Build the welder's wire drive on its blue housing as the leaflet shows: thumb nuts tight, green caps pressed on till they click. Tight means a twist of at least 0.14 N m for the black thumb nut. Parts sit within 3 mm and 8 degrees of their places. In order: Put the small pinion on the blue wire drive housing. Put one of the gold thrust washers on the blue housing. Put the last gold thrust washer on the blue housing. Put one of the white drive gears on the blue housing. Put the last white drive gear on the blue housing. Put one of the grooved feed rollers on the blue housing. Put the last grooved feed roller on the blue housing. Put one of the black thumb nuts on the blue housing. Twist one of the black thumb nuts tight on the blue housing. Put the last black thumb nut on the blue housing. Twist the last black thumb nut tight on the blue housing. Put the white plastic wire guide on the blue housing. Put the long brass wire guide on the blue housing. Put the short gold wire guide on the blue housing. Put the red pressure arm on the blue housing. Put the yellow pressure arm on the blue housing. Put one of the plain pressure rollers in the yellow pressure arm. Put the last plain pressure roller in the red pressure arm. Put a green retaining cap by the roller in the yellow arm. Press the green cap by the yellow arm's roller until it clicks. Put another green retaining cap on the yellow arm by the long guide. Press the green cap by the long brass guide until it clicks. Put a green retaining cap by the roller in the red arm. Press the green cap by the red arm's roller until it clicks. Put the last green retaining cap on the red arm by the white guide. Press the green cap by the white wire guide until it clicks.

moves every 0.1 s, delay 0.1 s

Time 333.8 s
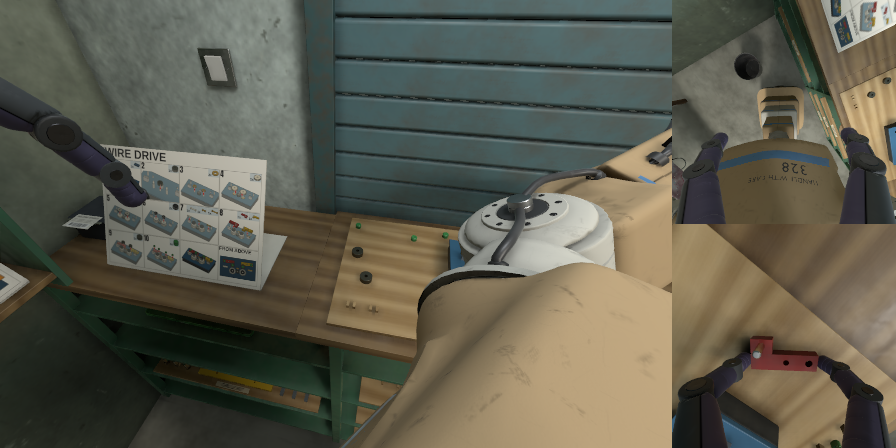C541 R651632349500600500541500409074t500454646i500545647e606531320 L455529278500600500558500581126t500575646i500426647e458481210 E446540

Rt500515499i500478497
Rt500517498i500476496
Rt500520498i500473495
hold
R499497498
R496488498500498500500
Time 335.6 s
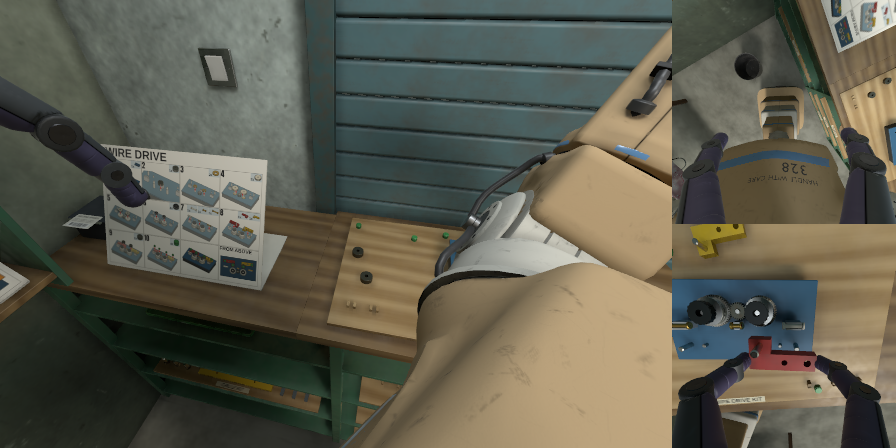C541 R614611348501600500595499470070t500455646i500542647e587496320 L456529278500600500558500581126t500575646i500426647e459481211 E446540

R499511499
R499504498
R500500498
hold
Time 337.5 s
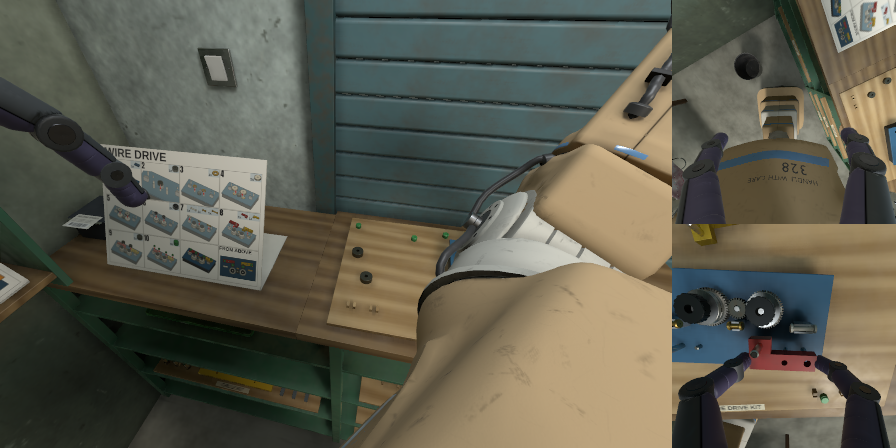C541 R613617347500600500596500472070t500455646i500542647e588499322 L456529278500600500558500581126t500575646i500426647e459481210 E446540

R502502499
R501503499
R500504499500499500500
R500504499
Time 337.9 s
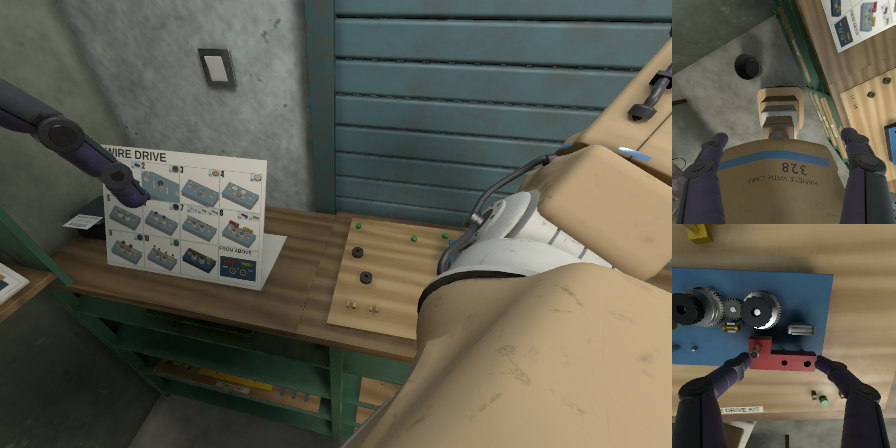C541 R613618347500600500596500472070t500455646i500541646e590500322 L456530278500600500558500581126t500575646i500426647e459481210 E446540

R500505499
R500505499
R500505498
R500504499
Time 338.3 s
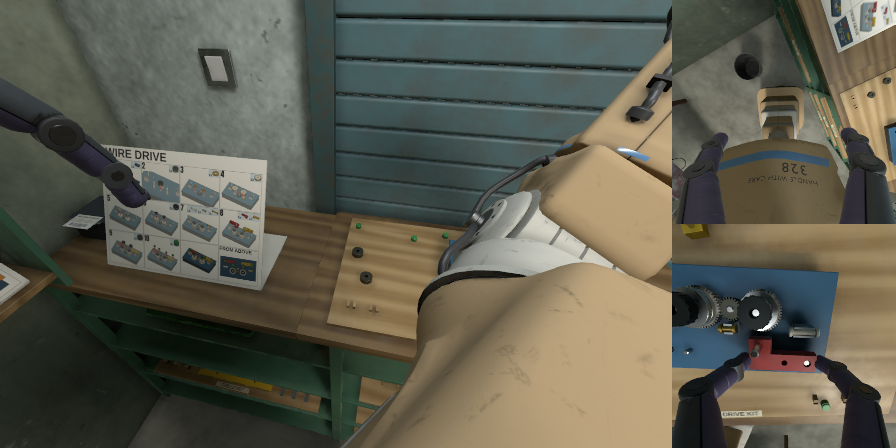C541 R613621348500600500596500473070t500455646i500542647e590502323 L456530278500600500558500581126t500575646i500426647e459481210 E446540

R500504499
R500504499
R500503499
hold
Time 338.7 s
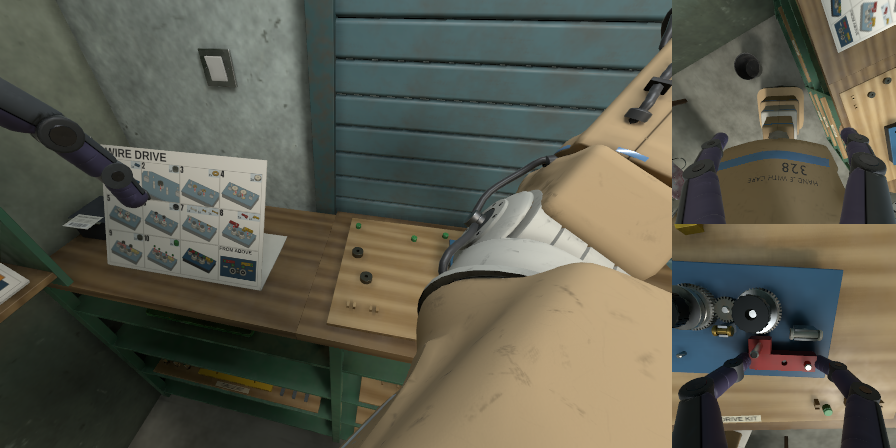C541 R613623347500600500596500473070t500455646i500542647e591504324 L456530278500600500558500581126t500575646i500426647e459481210 E446540

hold
Rt500514499i500479497
Rt500505500i500493500
Rt500499500i500501500
Rt500497500i500503500
Rt500495500i500505500
Rt500495500i500506500
Rt500498500i500507500
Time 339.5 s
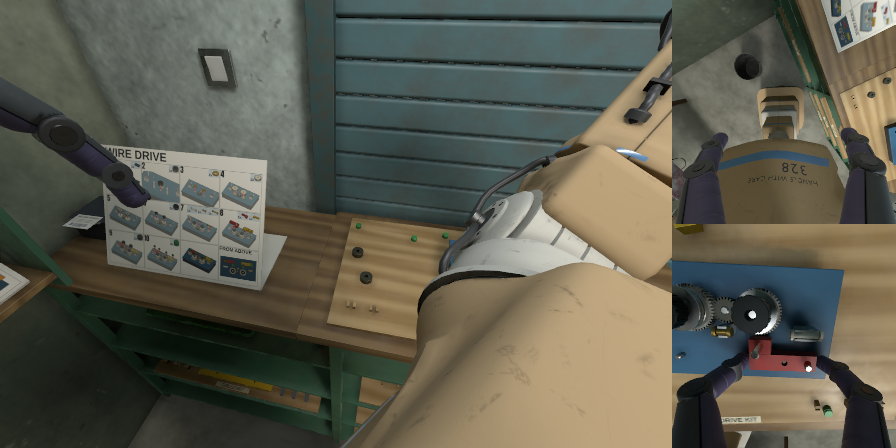C541 R613623348500600500596500473076t500452646i500544647e591504324 L456530278500600500558500581126t500575646i500426647e459481211 E446540

Rt500501500i500506500
hold
R500497498
R500494498
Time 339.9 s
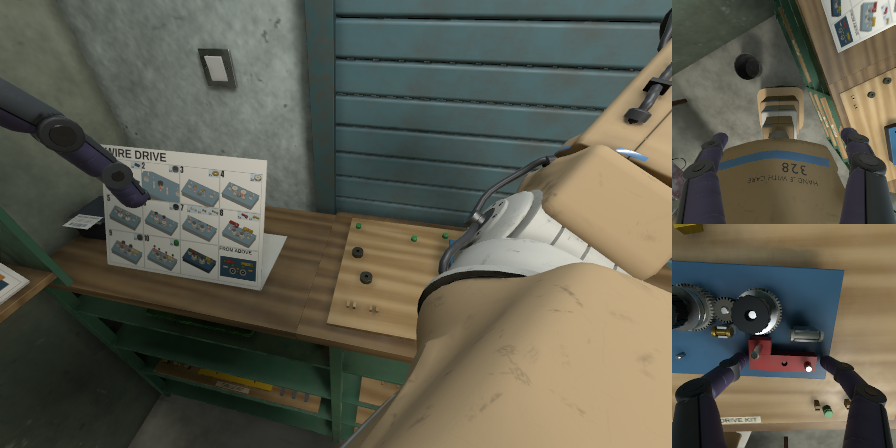C541 R613623348500600500596500473084t500450646i500551647e591504324 L456530278500600500558500581126t500575646i500426647e459481210 E446540

R500485498i500499500
R500475499500501500500t500499500i500499500
R500468502500504500500
R499469506500510501500
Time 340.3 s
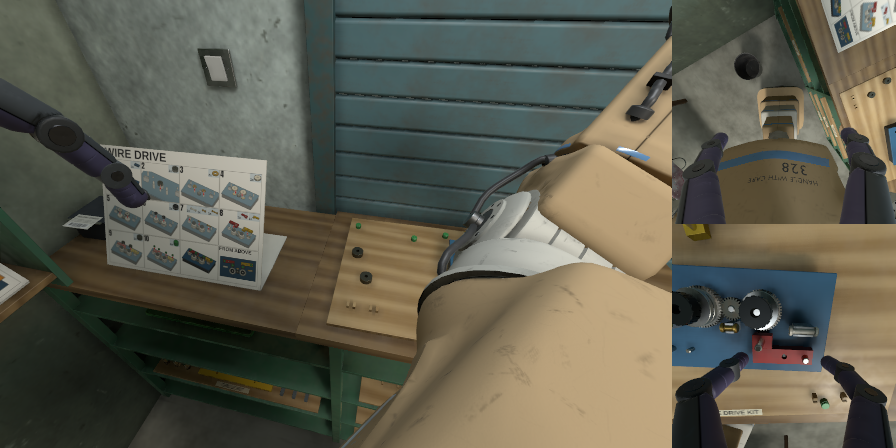C541 R613618347500600500596500473084t500450646i500551647e589500322 L456529278500600500558500581126t500575646i500426647e459481210 E446540

R496479516500523501500t500499500
R494491525500535500500
R494498529500543500500
R494500527500544500500
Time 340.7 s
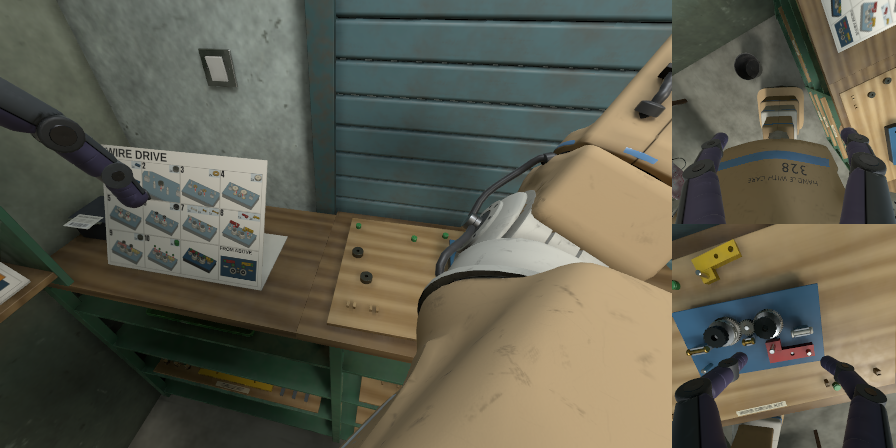C541 R612610354500600500583500445085t500449646i500551647e587497321 L456530278500600500558500581126t500575646i500426647e459481211 E446540

R494499524500545500500
R494499522500544500500
R495499522500545500500
R495499522501545500500
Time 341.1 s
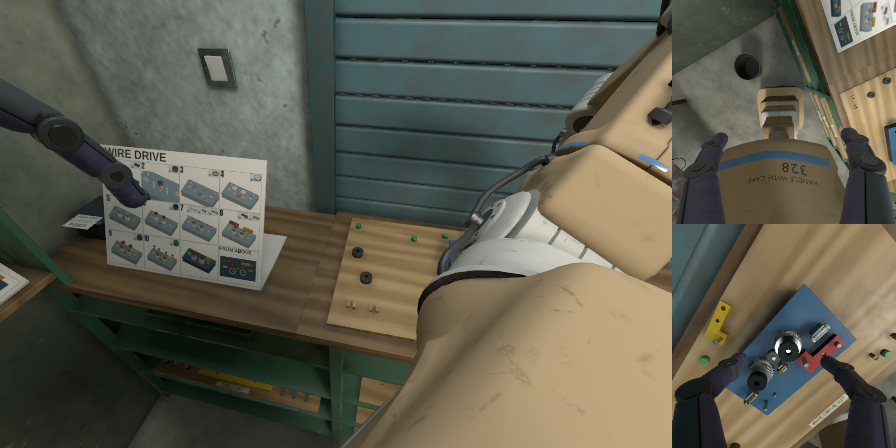C541 R610610365500600500534500406085t500449646i500551647e589501324 L456530278500600500558500581126t500575646i500426647e459481210 E446540

R495499521501545500500
R495499520500544500500
R495499520500544500500
R495499520500544500500
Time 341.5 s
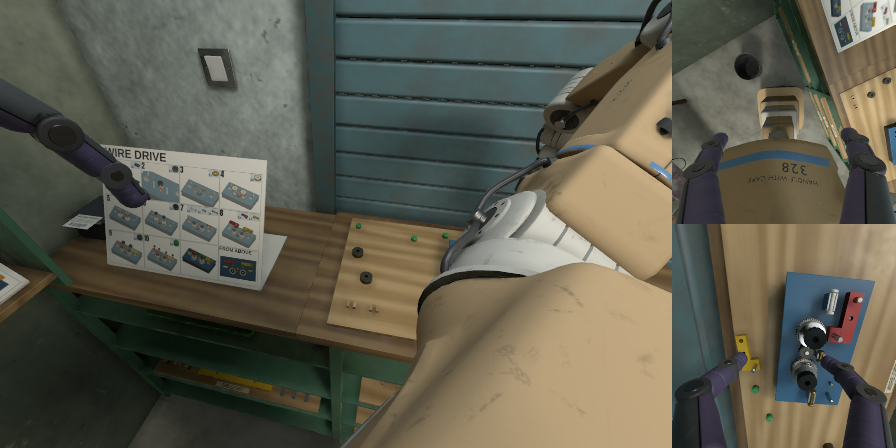C541 R607610375500600500470500405085t500449646i500551647e591507328 L456529278500600500558500581126t500575646i500426647e459481210 E446540

R495502521500543500500
R495505521500544499500
R496510520500544499500
R496514519500544500500
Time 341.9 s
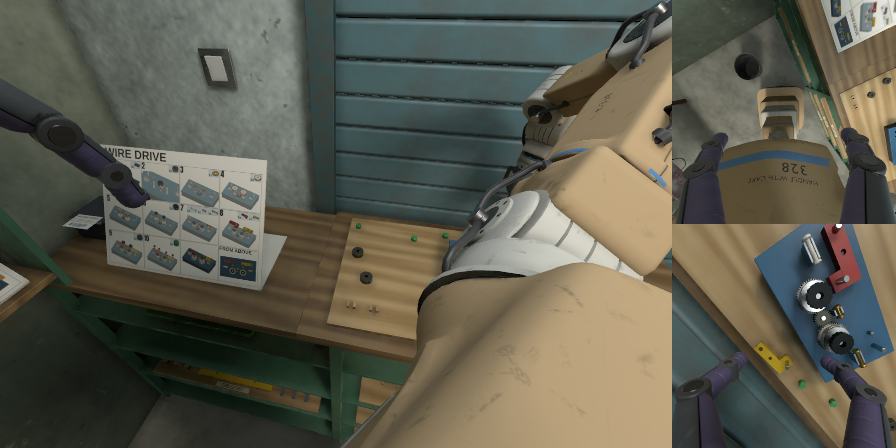C541 R605611384500600500419499441085t500449646i500551647e590514334 L456529278500600500558500581126t500575646i500426647e459480210 E446540

R495518519501542500500
R495519519501538500500
R497516513500526499500
R498511506500514499500
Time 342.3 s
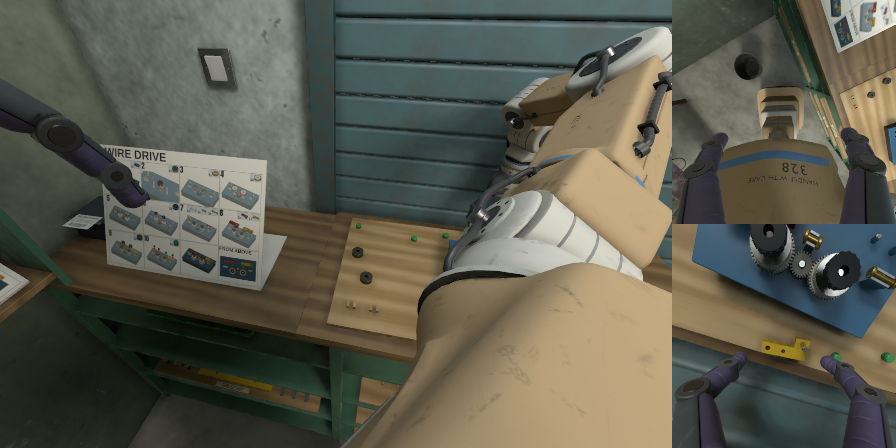C541 R603619392499600500400499497085t500449646i500551647e589526341 L456529278500600500558500581126t500575646i500426647e459480210 E446540

R499505501501505500500
hold
hold
hold
